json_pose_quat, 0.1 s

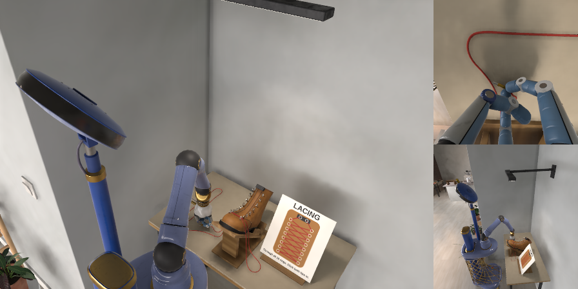R 469 192 821, 0 0 -100, 89 -46 0, 14, tips 0 27 97, 8 4 134, -8 5 134. Base. Camera -470 -597 2174, 65 50 -57, 62 -78 2
{"arm": {"position": [0.469, 0.192, 0.821], "rotation": [0.002, 0.854, 0.520, -0.001], "gripper": 0.014, "thumb": [0.000, 0.027, 0.097], "index": [0.008, 0.004, 0.134], "middle": [-0.008, 0.005, 0.134]}, "base": [0.000, 0.000, 0.000]}

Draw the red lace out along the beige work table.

{"arm": {"position": [0.469, 0.185, 0.845], "rotation": [0.002, 0.904, 0.428, -0.001], "gripper": 0.010, "thumb": [0.000, 0.027, 0.098], "index": [0.005, 0.003, 0.133], "middle": [-0.005, 0.004, 0.133]}}
